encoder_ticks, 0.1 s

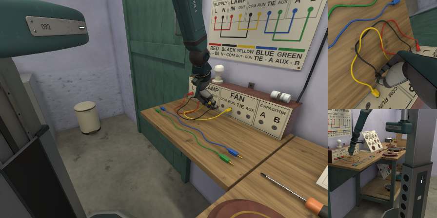R joints -34 73 83 2 -97, 571 299 56, 63 -30 -72, -32 74 -59, 1, tips 15 36 124, 16 59 126, 7 45 63. Torso joints 860. Base. Camera 339 -325 368, 2 89 -45, 100 -3 -2
1665,2880,2990,2074,950,1,15,36,124,16,59,126,7,45,63,860,0,0,2048

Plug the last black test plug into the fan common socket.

1662,2910,2934,2107,916,0,17,50,120,18,45,121,7,45,63,861,0,0,2048
